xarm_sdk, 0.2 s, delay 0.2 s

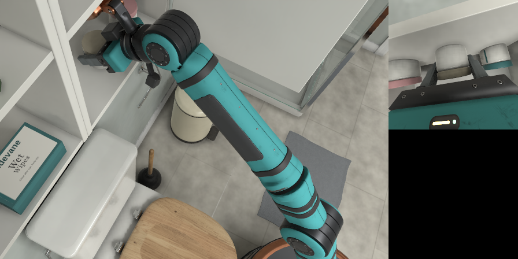R 956 -120 527, 78 0 -62, 1 100 0, 65. Camera 623 278 1189, 8 -44 -89, -89 -43 13
arm.set_servo_cartesian([955.7, -120.2, 527.5, -180.0, 51.5, 179.7])
arm.set_gripper_position(504)

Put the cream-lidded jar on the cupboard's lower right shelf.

arm.set_servo_cartesian([956.3, -120.0, 525.9, -180.0, 51.3, 179.7])
arm.set_gripper_position(666)
